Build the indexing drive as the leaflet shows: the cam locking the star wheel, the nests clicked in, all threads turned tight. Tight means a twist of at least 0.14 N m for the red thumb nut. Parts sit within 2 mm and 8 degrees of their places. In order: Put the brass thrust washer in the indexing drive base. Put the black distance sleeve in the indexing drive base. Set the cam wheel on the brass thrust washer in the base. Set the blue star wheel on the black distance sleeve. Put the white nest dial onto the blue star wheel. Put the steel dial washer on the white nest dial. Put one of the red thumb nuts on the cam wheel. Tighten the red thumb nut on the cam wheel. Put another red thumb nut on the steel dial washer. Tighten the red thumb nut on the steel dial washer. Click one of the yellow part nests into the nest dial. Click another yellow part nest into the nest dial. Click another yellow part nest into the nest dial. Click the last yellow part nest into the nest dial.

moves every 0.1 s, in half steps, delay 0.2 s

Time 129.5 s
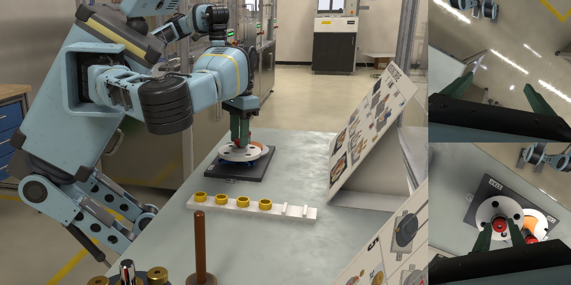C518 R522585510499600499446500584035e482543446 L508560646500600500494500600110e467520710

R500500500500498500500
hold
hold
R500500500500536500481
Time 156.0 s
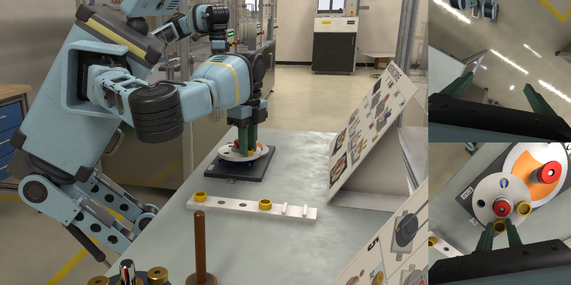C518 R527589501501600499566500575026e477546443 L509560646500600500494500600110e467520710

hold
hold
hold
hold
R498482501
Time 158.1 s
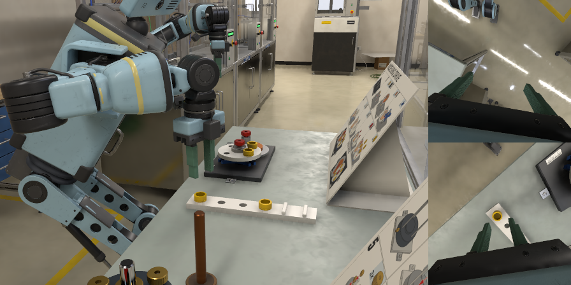C518 R497587456500600500566500575038e424537431 L508560646500600500494500600110e467520710

R499520498
R500508500500500500500
hold
hold
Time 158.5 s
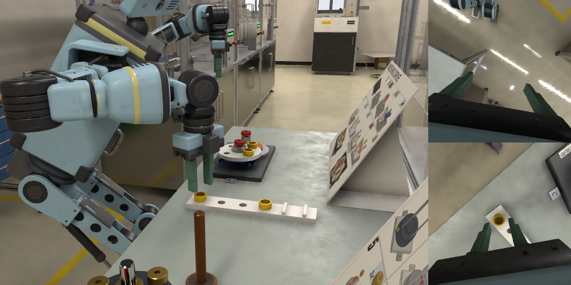C518 R497592456500600500566500575038e424537431 L508560646500600500494500600110e467520710

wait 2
R500510500
R498520499
R498522499
R498520499
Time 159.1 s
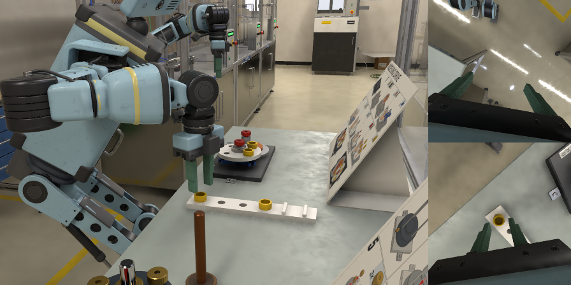C518 R497594456500600500566500575038e424537431 L508560646500600500494500600110e467520710

R500518500
R500514500
R500508500
hold
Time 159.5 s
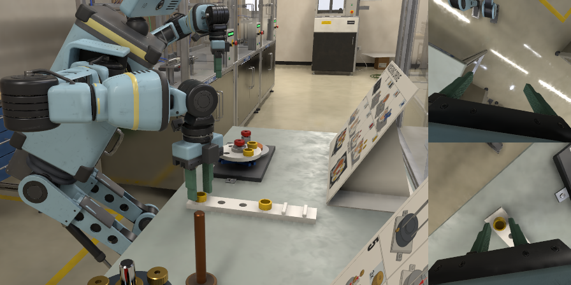C518 R497598456500600500566500575038e423537431 L508560646500600500494500600110e467520710

hold
R500500500500500500478
hold
hold
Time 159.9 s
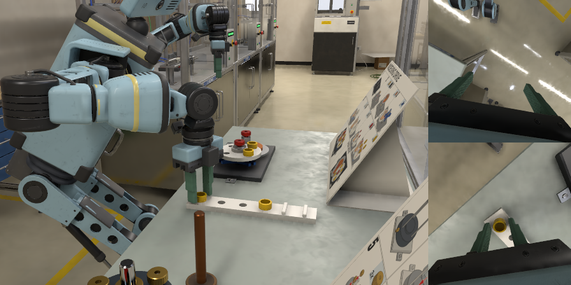C518 R497599456500600500566500575031e423537431 L508560646500600500494500600110e467520710

hold
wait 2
R500480500
R500458500
R501432502
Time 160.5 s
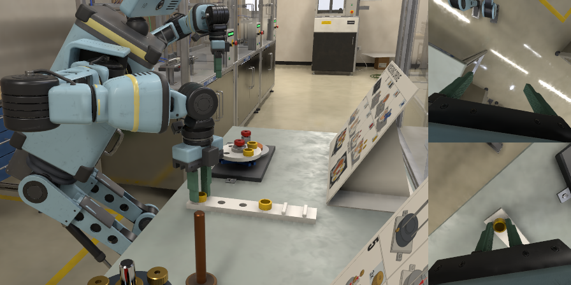C518 R496598456500600500566500575027e423537431 L508560646500600500494500600110e467520710

R503416510e514510498
R511420536
R519438563
R525466582
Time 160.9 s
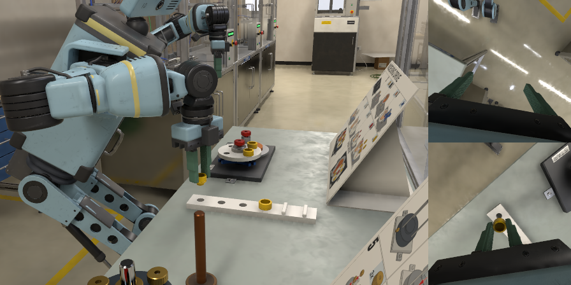C518 R497583458501600500566499575027e427538431 L508560646500600500494500600110e467520710

R528488594
R530498600
R529500598
R531500597
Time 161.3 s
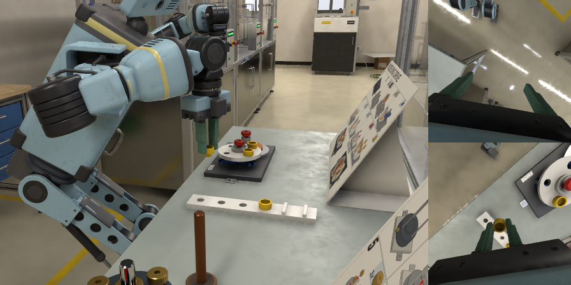C518 R503576476500600500566500575027e446539431 L508560646500600500494500600110e467520710

R532500599
R530500600e606506541
R529500598e600500547
R530500591
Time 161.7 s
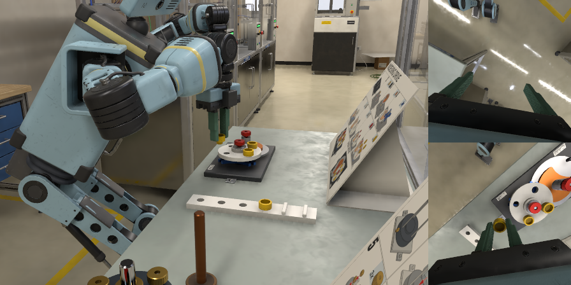C518 R510576498500600500566500575027e470541439 L508560646500600500494500600110e467520710

R527502584
R518512559
R509520531
R503516510
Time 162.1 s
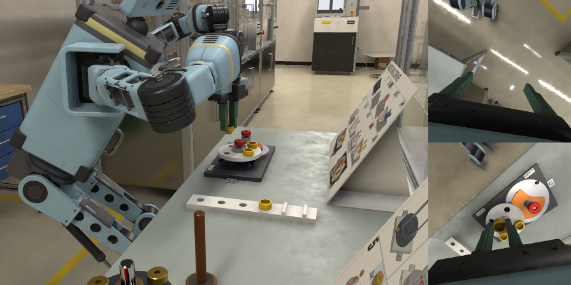C518 R516577517500600499566501575027e487542450 L509560647500600500494500600110e467520710

R501506502
hold
hold
hold
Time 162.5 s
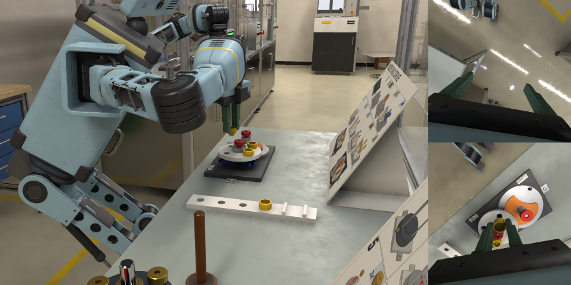C518 R517579519500600500566500575027e488543450 L508560646500600500494500600110e467520710

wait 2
R500514500
R499530498
R499536498
R500532500
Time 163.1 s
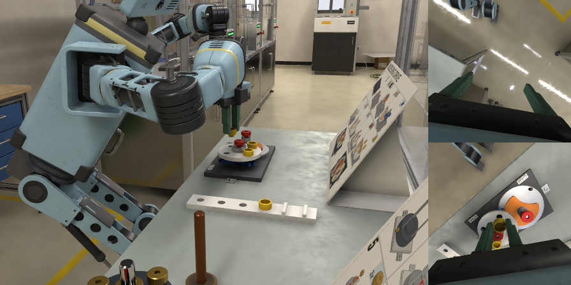C518 R517582519500600500566500575027e487545450 L508560646500600500494500600110e467520710

R500526500
R500520500502500499500
R500518500
R500518500
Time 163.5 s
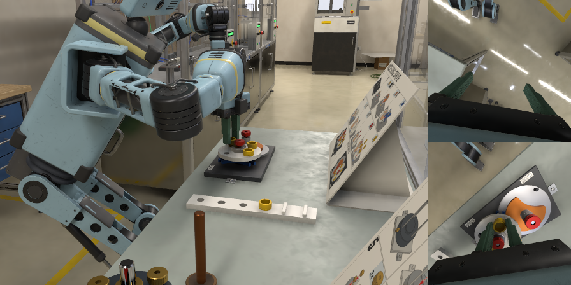C518 R517588519500600500566500575027e486547449 L508560646500600500494500600110e467520710

R500512500
hold
R502504499
R499498498
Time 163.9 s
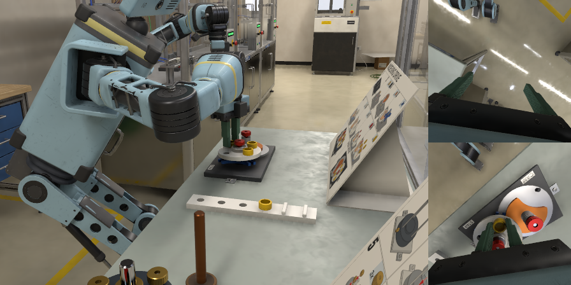C518 R517590519501600500566499575027e486548449 L508560647500600500494500600110e467520710

R499494498
R500490500
hold
hold
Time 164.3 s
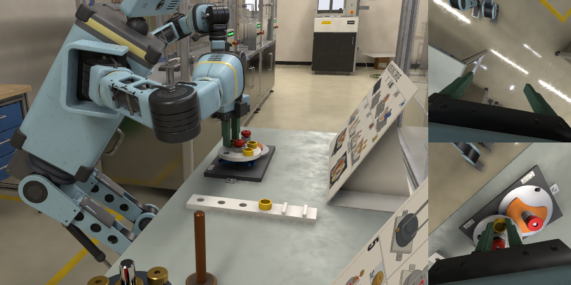C518 R517589519500600501566499575027e486548449 L509560646500600500494500600110e467520710

hold
R500494500498500499511
hold
hold
hold
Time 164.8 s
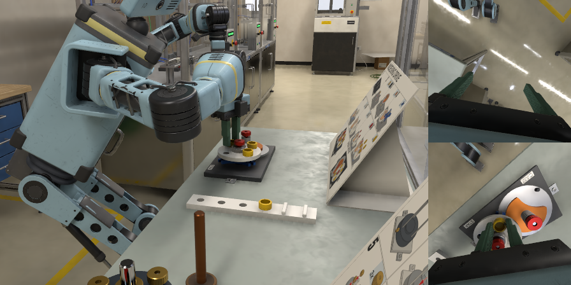C518 R517588519500600500566499575035e486547449 L509560646500600500494500600110e467520710

hold
hold
R500480500e502484501
R502458493500500500503
R507450467500498500500
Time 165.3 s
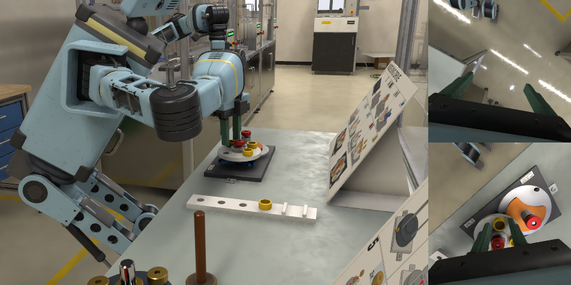C518 R516588519500600500566500575038e486546449 L508560646500600500494500600110e467520710

R513456438500496500500
R520472413500494500500
R522490399501492502500
R524500392500492500500
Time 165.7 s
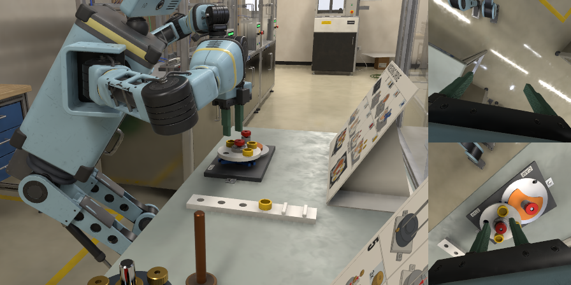C518 R519578510501600500564499577041e479542444 L508560646500600500494500600110e467520710

R524500392500492500500
R523500395498492501500
R525500394498494501500
R523500395499494498500
